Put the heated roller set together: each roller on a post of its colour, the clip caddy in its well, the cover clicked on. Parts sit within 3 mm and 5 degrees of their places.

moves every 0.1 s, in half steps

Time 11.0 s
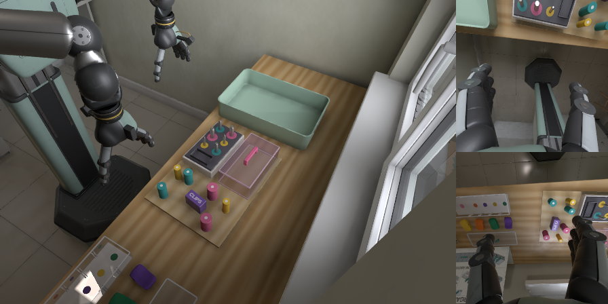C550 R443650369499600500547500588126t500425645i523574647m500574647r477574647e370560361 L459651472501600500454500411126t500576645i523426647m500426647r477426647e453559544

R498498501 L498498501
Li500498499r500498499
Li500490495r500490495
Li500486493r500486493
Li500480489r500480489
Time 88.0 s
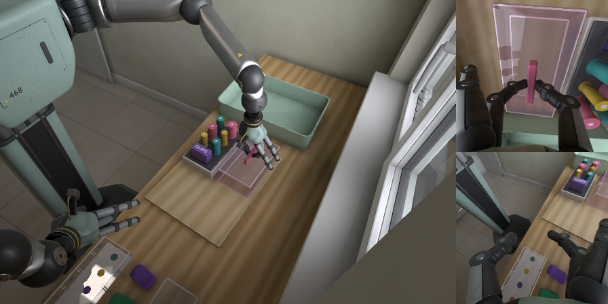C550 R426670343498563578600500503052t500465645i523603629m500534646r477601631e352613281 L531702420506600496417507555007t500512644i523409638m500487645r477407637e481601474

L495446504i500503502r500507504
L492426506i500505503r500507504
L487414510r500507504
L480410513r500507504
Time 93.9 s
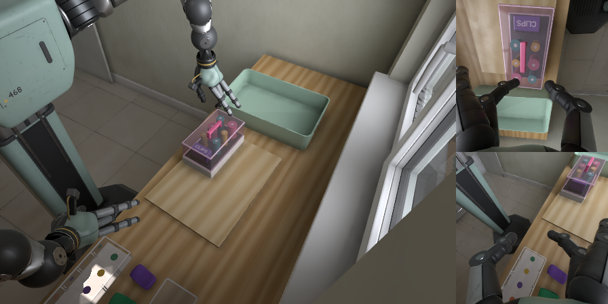C550 R426670343498563578600500503052t500465645i523603629m500534646r477601631e352613281 L493671453508600496417508555042t500531645i523400631m500471646r477399630e463586521

L479492566i500497498m500499500r500499499
L485498546
L493500523i500499499
L496500506r500497497
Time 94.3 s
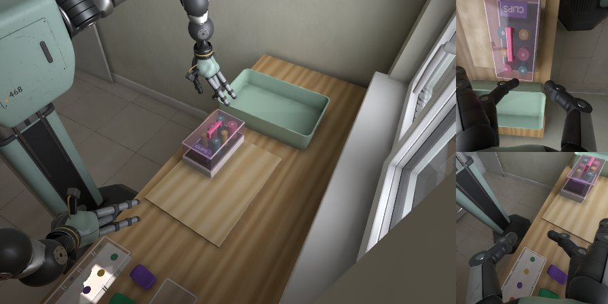C550 R426670343498563578600500503052t500465645i523603629m500534646r477601631e352613282 L491670462507600496417508556043t500531645i523398630m500470646r477400631e457590530

Lr500497497
hold
hold
hold
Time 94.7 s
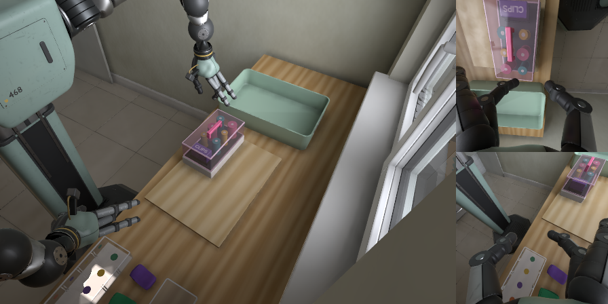C550 R426670343498563578600500503052t500465645i523603629m500534646r477601631e352613282 L491671462507600497417508556043t500531645i523398629m500470646r477400631e457590530

L498498501
hold
hold
hold
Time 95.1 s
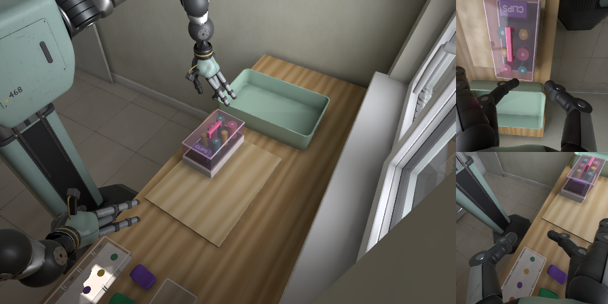C550 R426670343498563578600500503052t500465645i523603629m500534646r477601631e352613282 L491671462507600497417508556043t500531645i523398629m500470646r477400631e457590530

done
